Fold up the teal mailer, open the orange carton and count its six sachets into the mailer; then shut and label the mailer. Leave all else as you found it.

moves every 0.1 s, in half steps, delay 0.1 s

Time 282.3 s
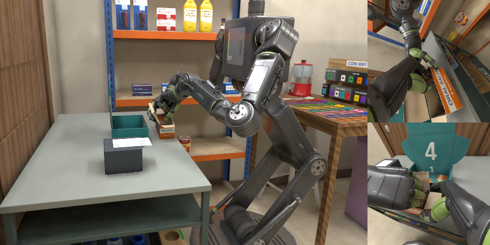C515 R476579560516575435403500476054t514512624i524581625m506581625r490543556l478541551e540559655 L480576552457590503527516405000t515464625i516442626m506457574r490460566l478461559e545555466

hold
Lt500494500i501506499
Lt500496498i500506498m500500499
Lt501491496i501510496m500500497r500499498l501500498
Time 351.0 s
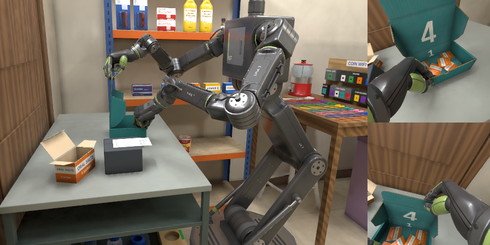C515 R426533548476585454405469492000t515539624i523551626m506552625r491540560l479540554e487532637 L461580529491590544598502518000t516460624i523448626m506449624r490457556l478458551e542546456

R527504506501510524500
R530506505501512529500
R524506503502512530500m499485491r499501499l500501498
R513508501504512531500
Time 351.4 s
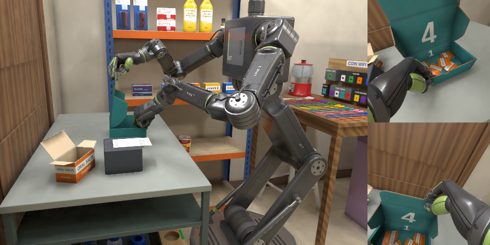C515 R430534549458580456412453499000t514539624i522551626m506552626r491540558l479541553e492538638 L461580529490590544598502518000t516460624i523448626m506449624r490457556l478458551e542546456

R507510500504512531500e518526495
R509512501505510529500r500501499
R513518501507508530500
R516526501507510530500
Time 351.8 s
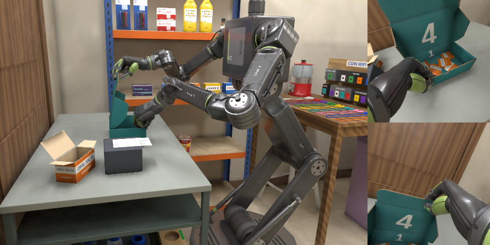C515 R432535549437568463425434503000t514539624i522551626m505553626r490541557l478542551e497544638 L461580529490589544598502518000t516460624i523448626m506449624r490457556l478458551e542546456

R516534501507510530500t504526488m500483490r500502499
R512542500508508529500 L506518502
R503550499510506525500t503524489i497483492
R490558496510506521500
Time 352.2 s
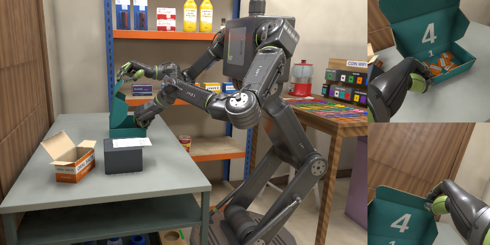C515 R436538550421552469444418505000t515541623i522552626m506554627r490543556l478542551e503551637 L461580529490590543598502518000t516460624i523448626m506449624r490457556l478458551e542546456

R483558494510504514500e510512492
R485540498506502506500
R491526499
hold
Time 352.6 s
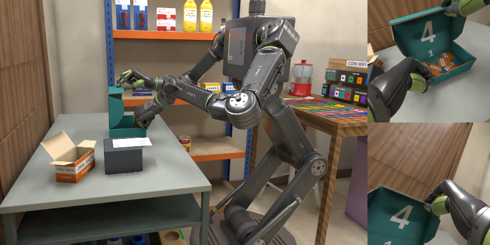C515 R434543549414544472454411502000t513538624i519550625m506554626r490543556l478542551e504552636 L461580529490590544598502518000t516460624i523448626m506449624r490457556l478458551e542546456

hold
R497524501505500489500t503521492i501488495m499486493
R498528499505500484500t501507498i500496499m500495498
R492534497504500483500t500499500i499500500m500501500
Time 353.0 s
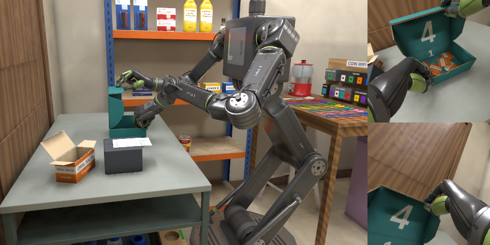C515 R434544549415545473453412501000t513538624i522551626m506555627r490543556l478542551e504552636 L461580529490590543598502518000t516460624i523448626m506449624r490457556l478458551e542546456

R486538496504498483500t500497500i497502500m499502500
R480536494502498485500t500497499i499502499m499501498
R477534495501498487500t501495499i500509498m499503497r500498504l500498504
R477530495502500489500t502496499i502512499m500500496l500499503
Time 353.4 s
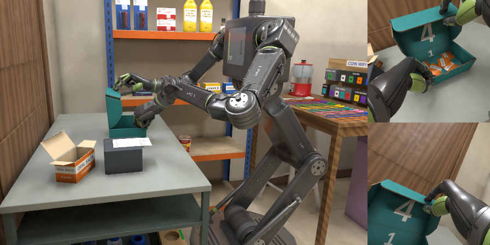C515 R432549548419552473446416499015t513531625i520556626m506565628r490543556l478542551e504552635 L461580529490590544598502518000t516460624i523448626m506449624r490457556l478458551e542546456

R476526497502500489500t502497499i503508499m500497496r500498507l501498506
R474522495t501501500i503501500m500494497r500500504l500500503
R476520497i502497500m499493498r500500504l500500503
R483514496m499493499l500500502
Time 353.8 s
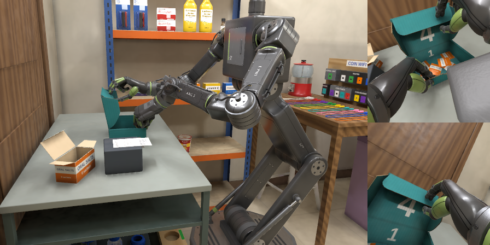C515 R427553547421555473443418498021t515529624i523565625m506566624r490541563l478540557e503552633 L461580529490590544598502518000t516460624i523448626m506449624r490457556l478458551e542546456

R491508499r500500502
Rt500501500m500496500r500500502 Lt503465481
Rl501500501
R502502501502500497500t500493500i500507500m501506501r500499501 L506516502t502473487i496516493m499512494
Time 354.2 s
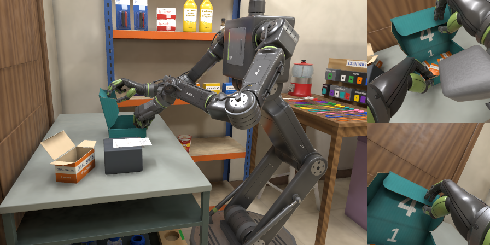C515 R426554547421556473443418498016t515531624i523563625m506561623r490541565l478540559e503552633 L461580529490590544598502518000t516460624i523448626m506449624r490457556l478458551e542546456

R525494506503498488500t500485500i500515500m501517501e496490517 L503510502499494497500t500490497i499505498m500504498
R546482513505498482500m501520501e497486527 L502504504499488497500t500501500i500499500m500499500
R552472515505498477500m500518501 L502502504499490497500t500503500i500497500m499497500
R548466514505496474500m500511501 L503498502t500504499i500495500m499495500
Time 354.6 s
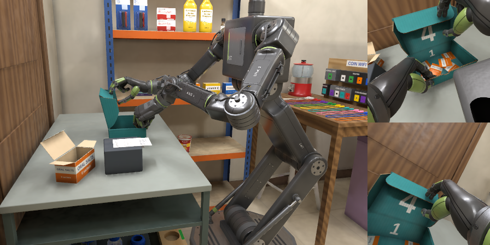C515 R433552549427563474435424496045t515517624i523577625m507578624r490540566l479540559e502550637 L461580529489590543597501523000t516462624i524447626m507447625r490457556l478458551e541547458

R536456511507496471500 L506474499t500516500i500485499m500482500r500502504l500501501
R522448507509496468500m500499500 L510448492i500484499m500483500l501502505e490476482
R503446499508494465500m500494500 L521438475496500500500t500510501i500488500m500489501r500502507l500501504
R485448493505492463500m500493500 L531440458494500498500t500502500r500500504l500501503
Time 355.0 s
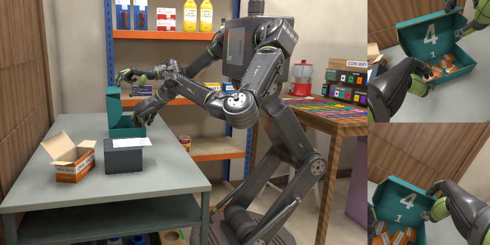C515 R440543551445580476420441490050t515516624i523578625m507584625r490540566l479540559e495543637 L462573528489590542597501524030t516476624i524432625m506431625r490459559l479460554e540543454

R468458487503492462500e447446471 L543444444494500498500r500500504l500500502
R455466481501492461500 L552448434491500499500
R446472480500492460500 L550454430488500500500t499500500r500500502l500500502
R446478480499492461500 L541460429485500502500r500500502
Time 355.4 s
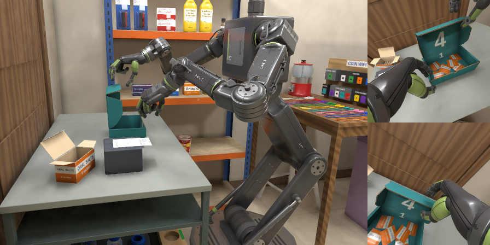C515 R432536547472593475407467484047t515516624i523578625m507578625r490540566l479540559e485532629 L472561514490593536597502524032t516476624i524430625m506430626r490459564l478460557e548535442

R448488481498494466500 L528470427480498509500l500500502
R456496484497494472500 L518478428476494515500r500501501
R477500492498496485500 L509486430474494519500l501500501
R496498500 L505490429473494520500e546472473
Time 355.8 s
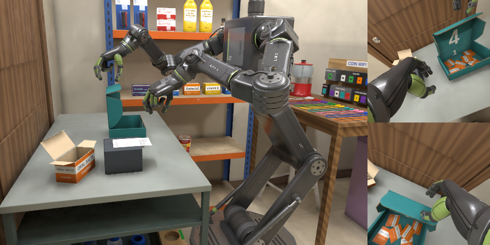C515 R422534543497596473403491479047t515516624i523578625m507578625r490540566l479540559e480526621 L477556498481596521596514526032t515477624i524430625m506430626r490459566l478460559e559528435

L504492431473494520500l501501501e543472478
L502492430473494520500
L503492428473494520500
L503492433473494520500
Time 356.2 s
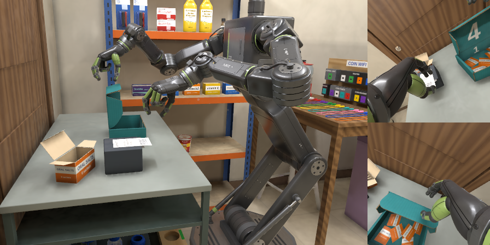C515 R422534543497596473403491479047t515516624i523578625m507578625r490540566l479540559e480526621 L477554483467594502592531526032t515477624i524430625m506430626r490460566l479461560e566523431

L501494461482496513500
L502498489495498504500
hold
hold
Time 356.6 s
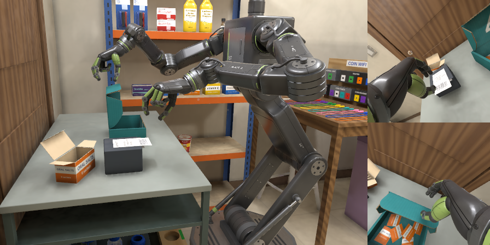C515 R422534543497596473403491479047t515516624i523578625m507578625r490540566l479540559e480526621 L476553473458590489587543524032t515477624i524430625m506430626r490460566l479461560e573520429

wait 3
L501498503
R502498504 L500498504
L500496504
hold
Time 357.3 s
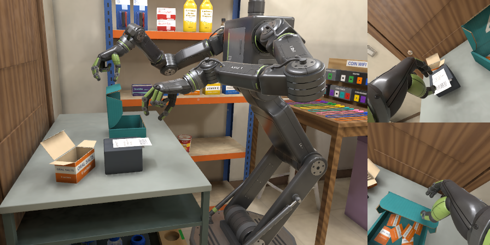C515 R422534543497596473403491479047t515516624i523578625m507578625r490540566l479540559e480526621 L476553473459590489587543524032t515477624i524430625m506430626r490460566l479461560e572521429

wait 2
Lt500501500i500499500m500501499
Lt500508502i499490502m499509494
R501496503 Lt500521502i496477502m499522478
Lt500530499i494472499m500522463
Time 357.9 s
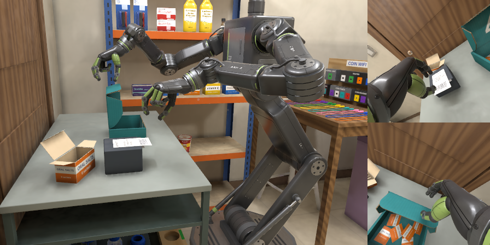C515 R422534543497596473403491479047t515516624i523578625m507578625r490540566l479540559e480526621 L476553473459590489587543524037t515481625i523423627m506436621r490460566l479461560e572521429

Lt501527497i493476496m500516459
Li496486496m500505475
Li497494498m501502490
Lm501500495
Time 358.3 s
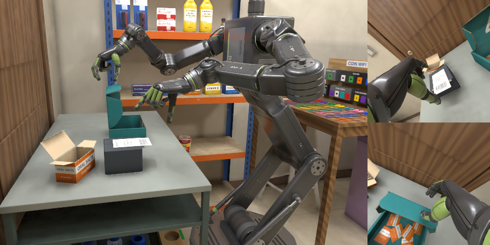C515 R422534543497596473403491479047t515516624i523578625m507578625r490540566l479540559e480526621 L476553473459590489587543524071t515512623i516395624m505456578r490460566l479461560e572521429

hold
R503512502 L503506502498500506500t500489501i500512501
R504534500498500499500 L509518501495498516500i500511502m500500499
R512548503500500500500 L516524501493498522500t500485501i500513501
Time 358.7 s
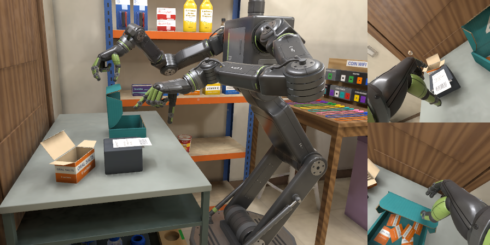C515 R422535543497596473403491479047t515516624i523578625m507578625r490540566l479540559e480526622 L476554473457590489586545523068t516510624i515398625m507456574r490460566l479461560e573521429

R525546506506500502500 L521522504494500525500t500488500i500512500
R536540507511500502500 L525522506494502525500t500487500i500511500
R544536509514500504500 L525522506492500523500t500487500i500510500
R548536510515500502500 L521522504492500523500t500488500i500511500
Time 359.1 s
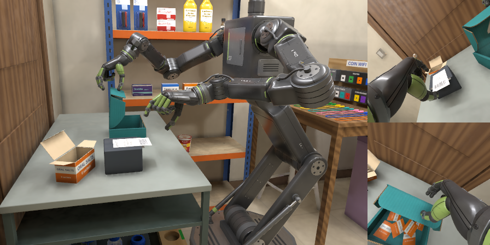C515 R428546544496597478403491479047t515516624i523578625m507578625r490540566l479540559e484533624 L480559473440579484576562521039t515490624i515416626m507456574r490460566l479461560e581526431

R548536510515500502500e508510510 L517526504494500525500t500490500i500511500
R544534509514500504500 L512528503494500525500t500491500i500512500
R541538510512500503500 L510530504492500523500t500492500i500506500e505528515
R540544509511500502500 L507534504492500523500t500498500i500504500
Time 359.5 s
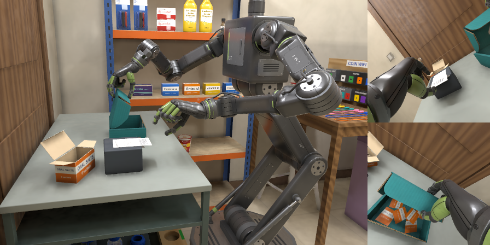C515 R438553546493599489403491478048t515516624i523578625m507579625r490540566l479540559e486536627 L483565473427566480563575518020t515478625i515430626m507456574r490460566l479461560e584531434

R535550508505500503500t500501500 L505536503494500525500t500497500
R525544509t501509499i500497500m499497499r500500499l500500499 L503528502495500518500t500495499i501509498r500500499l500500499
R511522505500500500500r500501498l500500498 L501512503t500498500i500501500r499500500l500499500
hold
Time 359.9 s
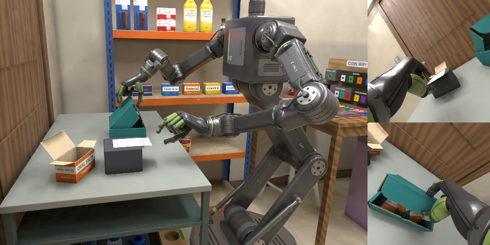C515 R444562548491599492403489477048t515516624i523578625m507579625r490540565l479540559e490540629 L483572474418553478551585514012t515473624i516436625m507456574r490460566l479461559e584537437

R501504503m500496500r500501498l500500498 Lr500500501
Rt500505500i500498500r500500498
Rr500500498l500500498 Ll500501500
R501504503500500500500r500500497l500501498 L501498503
